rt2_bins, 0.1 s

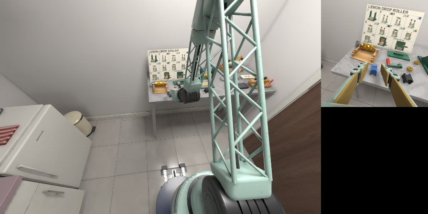R 774 12 87, 80 12 -59, 15 -99 0, 52. Base. Camera 57 201 741, 64 -8 -76, -12 -99 0

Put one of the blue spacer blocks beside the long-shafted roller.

0 129 128 126 129 128 128 180 128 128 128
